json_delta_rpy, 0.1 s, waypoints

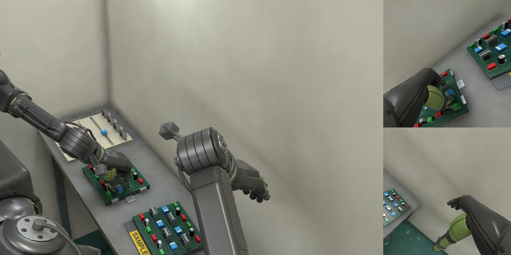R 406 -270 310, 0 0 -100, 100 0 0, 96, tips 15 -12 123, 21 106 124, 4 106 125, -13 107 122, -28 104 102. L 434 148 30, 1 0 -100, -99 13 -1, 2, tips 15 -34 124, 16 -57 125, 7 -45 63, -10 -43 56, -22 -42 51. Base. Camera -88 -646 940, 57 57 -59, 73 -68 6

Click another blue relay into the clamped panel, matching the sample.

{"right": {"position": {"x": 2.5, "y": 0.1, "z": -0.7}, "rotation": {"roll": 0.0, "pitch": 0.2, "yaw": 0.0}}, "left": {"position": {"x": -2.5, "y": 0.3, "z": -16.7}, "rotation": {"roll": 0.3, "pitch": 1.2, "yaw": 0.7}, "grip": 0.00, "thumb": {"thumb_x": 7.1, "thumb_y": -43.3, "thumb_z": -25.6}, "index": {"index_x": 10.2, "index_y": 41.9, "index_z": -28.1}, "middle": {"middle_x": 0.0, "middle_y": 0.0, "middle_z": -0.6}, "ring": {"ring_x": -0.1, "ring_y": 0.2, "ring_z": 0.3}, "little": {"little_x": 0.7, "little_y": 0.9, "little_z": 0.7}}, "base": {"forward": 0.4, "left": -0.1, "turn_left": -0.1}}
